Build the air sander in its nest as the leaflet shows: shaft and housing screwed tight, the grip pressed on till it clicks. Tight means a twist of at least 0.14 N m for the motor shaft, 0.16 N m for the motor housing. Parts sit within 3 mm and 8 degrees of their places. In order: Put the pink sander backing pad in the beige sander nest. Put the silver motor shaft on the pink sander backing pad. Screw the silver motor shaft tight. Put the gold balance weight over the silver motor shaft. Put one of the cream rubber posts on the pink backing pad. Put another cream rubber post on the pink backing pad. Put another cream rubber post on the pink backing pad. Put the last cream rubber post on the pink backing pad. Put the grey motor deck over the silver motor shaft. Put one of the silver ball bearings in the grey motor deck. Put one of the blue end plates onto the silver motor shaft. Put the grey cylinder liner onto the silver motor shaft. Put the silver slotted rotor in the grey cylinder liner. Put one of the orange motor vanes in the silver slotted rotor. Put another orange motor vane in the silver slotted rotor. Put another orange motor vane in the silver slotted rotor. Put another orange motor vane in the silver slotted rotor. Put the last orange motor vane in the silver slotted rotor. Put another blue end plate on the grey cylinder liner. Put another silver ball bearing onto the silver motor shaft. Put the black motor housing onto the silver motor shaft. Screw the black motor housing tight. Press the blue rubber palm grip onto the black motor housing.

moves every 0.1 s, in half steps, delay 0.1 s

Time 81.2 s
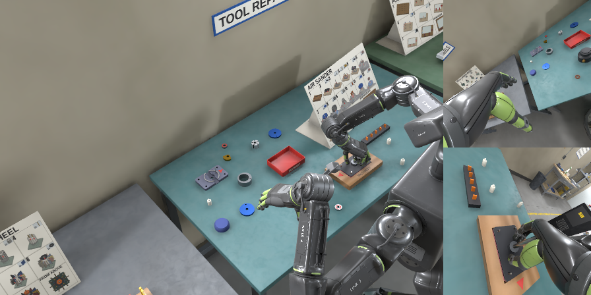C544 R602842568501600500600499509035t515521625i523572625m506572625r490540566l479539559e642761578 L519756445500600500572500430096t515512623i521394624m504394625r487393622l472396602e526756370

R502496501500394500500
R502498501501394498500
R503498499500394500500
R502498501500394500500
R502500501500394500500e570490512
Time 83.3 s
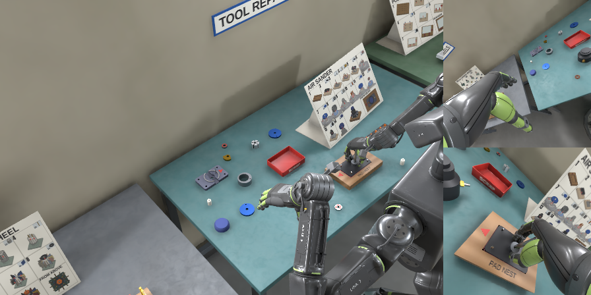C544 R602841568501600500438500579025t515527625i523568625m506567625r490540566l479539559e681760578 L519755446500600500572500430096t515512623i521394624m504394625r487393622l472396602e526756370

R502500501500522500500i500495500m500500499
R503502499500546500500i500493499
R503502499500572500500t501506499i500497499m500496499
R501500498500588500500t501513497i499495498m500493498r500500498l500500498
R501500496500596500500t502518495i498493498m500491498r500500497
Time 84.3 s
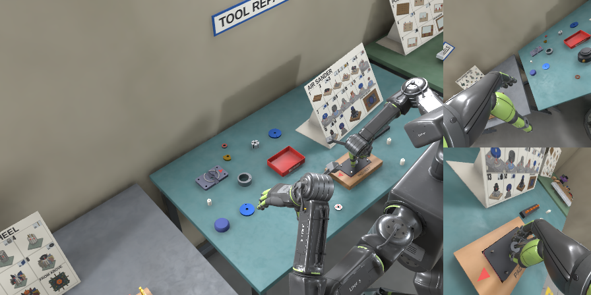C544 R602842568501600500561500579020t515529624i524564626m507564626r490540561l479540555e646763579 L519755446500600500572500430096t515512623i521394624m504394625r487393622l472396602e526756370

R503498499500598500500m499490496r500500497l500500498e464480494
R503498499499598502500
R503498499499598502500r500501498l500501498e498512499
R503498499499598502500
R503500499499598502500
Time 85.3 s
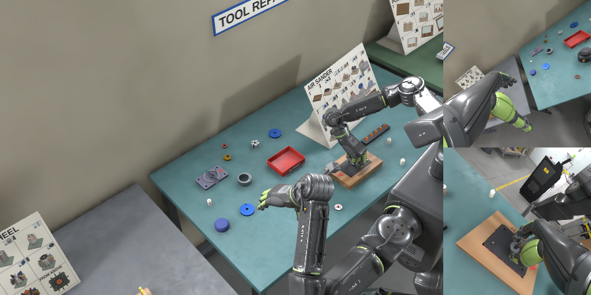C544 R602842568501600500562500421019t515528624i525563625m506563625r490541557l478542551e653766580 L519755445500600500572500430096t515512623i521394624m504394625r487393622l472396602e526756370

R503498499500532500500
hold
hold
R503498499500508500500t503522493i498490497m500490496r500501500
R503498499500516500500t504531488i497486495m500486493
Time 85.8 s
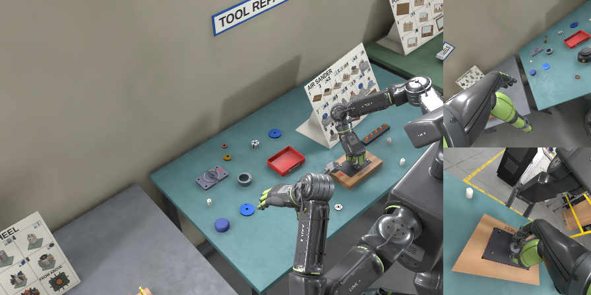C544 R602842568501600500544500410019t515528625i525562625m506563625r490542556l478542551e656766580 L519755446500600500572500430096t515512623i521394624m504394625r487393622l472396602e526756370

R503498499499522502500t504532487
R504498499499528502500t504532487i497485494m499485493
R504498499500532500500
R503498499500532500500
R503498499500530500500
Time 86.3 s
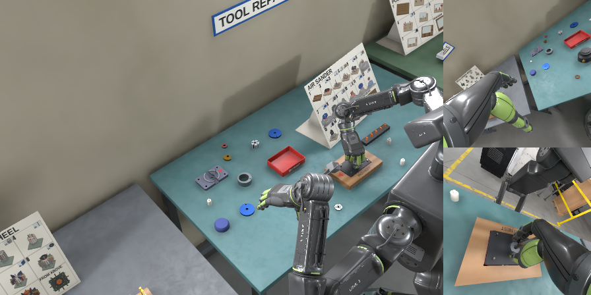C544 R602842568501600500521499402018t514528624i524562625m506562625r490543556l478542551e662767580 L519755446500600500572500430096t515512623i521394624m504394625r487393622l472396602e526756370

R503498499502530501500
R503498499502532501500
R503498499499532502500
R503498499499532502500
R503498499500530500500t508532487m499484493
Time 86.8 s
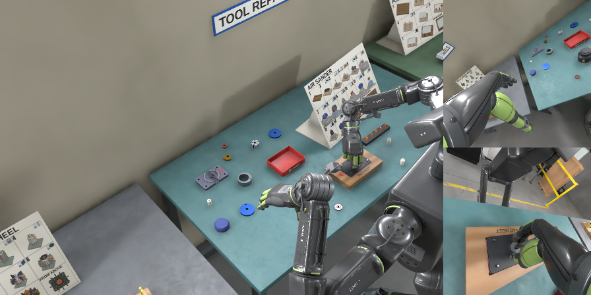C544 R602842568501600500492500400018t512529624i524562625m506563625r490543556l478542551e669767580 L519755446500600500572500430096t515512623i521394624m504394625r487393622l472396602e526756370

R503498499500524500500
R501498498500516500500
R501498498500512500500
R503498499500510500500
R503498499500510500500t511532487m500483492
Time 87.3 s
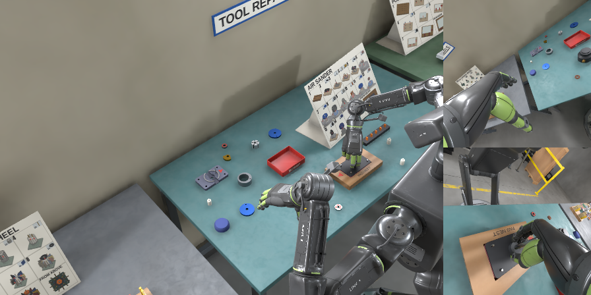C544 R602842568501600500475500403018t511529624i525561625m505563625r490543556l478542551e673767579 L520755446500600500572500430096t515512623i521394624m504394625r487393622l472396602e526756371

R501498498500512500500e509492499
R503498499502512501500
R503498499500500500500
hold
hold
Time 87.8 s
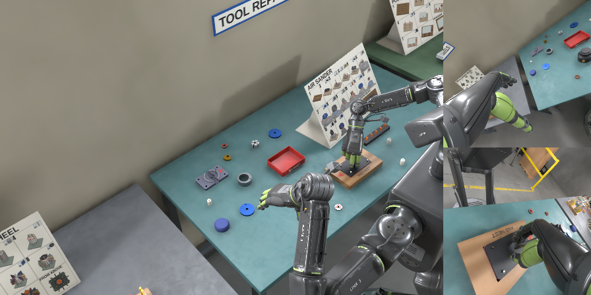C544 R602842568501600500470500404019t512528624i525561625m506563625r490543556l478542551e673766579 L520755446500600500572500430096t515512623i521394624m504394625r487393622l472396602e526756370

hold
Rt511533487i496485495
hold
R503498499500506500500
R501498498500512500500
R501498498500520500500
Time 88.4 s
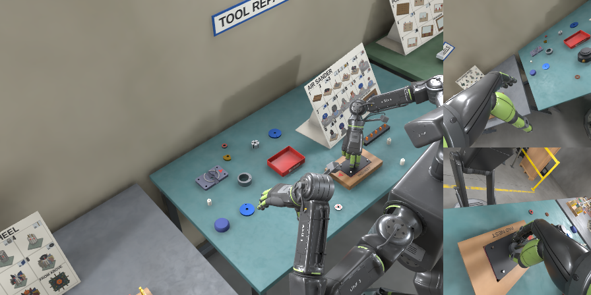C544 R602842568501600499467500406019t515528625i523562625m506563625r490543556l478542551e674766579 L519755445500600500572500430096t515512623i521394624m504394625r487393622l472396602e526756370

R503498499500528500500
R503498499502526501500
R501498498500492500500
hold
hold
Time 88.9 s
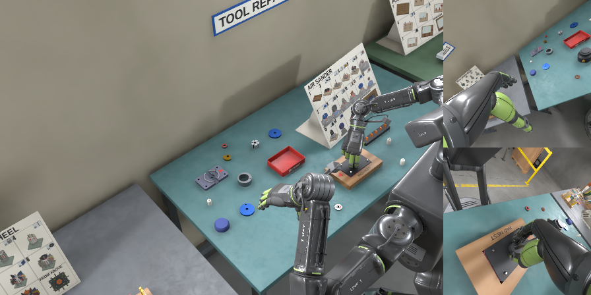C544 R602842568502600499462500408019t515528625i523561625m506562625r490543556l478542551e675766579 L520755446500600500572500430096t515512623i521394624m504394625r487393622l472396602e526756370

R503498499
hold
R503498499500504500500
R503498499500510500500
R503498499500516500500
R503498499502524501500
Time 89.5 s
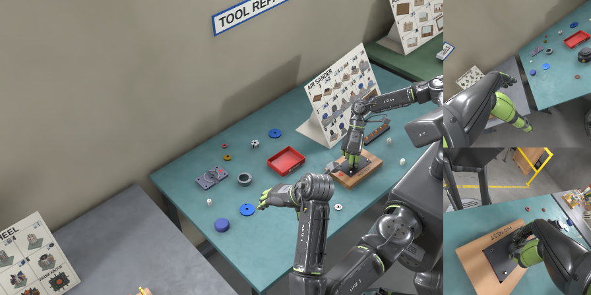C544 R602842568502600499459500409019t515528625i523561625m506563625r490543556l478542551e676766579 L519755446500600500572500430096t515512623i521394624m504394625r487393622l472396602e526756370

R501498498502528501500
R503498499500492500500
hold
hold
hold
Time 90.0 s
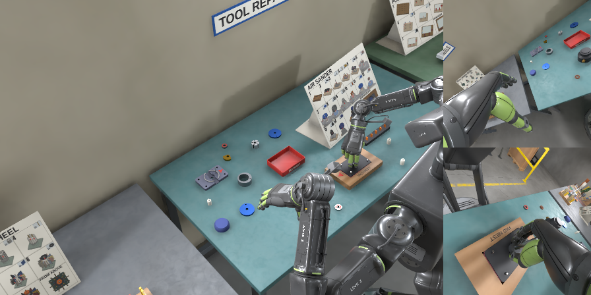C544 R602842568502600499455500411019t515528625i523561625m506563625r490543556l478542551e677766579 L519755446500600500572500430096t515512623i521394624m504394625r487393622l472396602e526756370

R503498499
R503498499500504500500
R503498499500510500500
R503498499500518500500
R503498499500526500500
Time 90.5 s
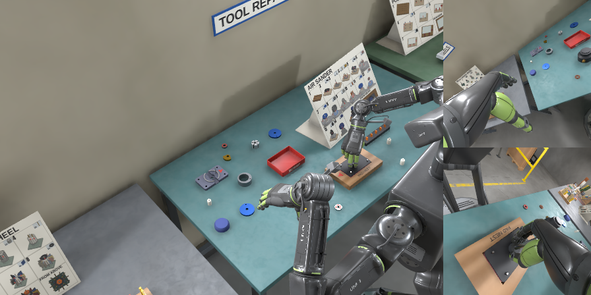C544 R602842568502600499451500413018t514528624i523561625m506563625r490543556l478542551e679766578 L519755446500600500572500430096t515512623i521394624m504394625r487393622l472396602e526756370

R503498499500494500500
hold
hold
hold
R503498499
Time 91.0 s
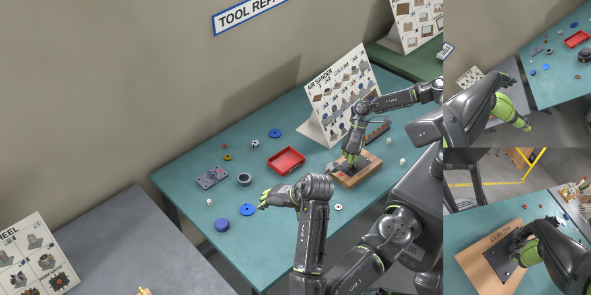C544 R602842568502600499452500412018t514528625i523561625m506563625r490543556l478542551e678766579 L519755446500600500571500430096t515512623i521394624m504394625r487393622l472396602e526756370

R503498499500504500500
R503498499500510500500
R503498499502518501500
R501498498502526501500
R501498498500526500500t512533486i498486495m500482491
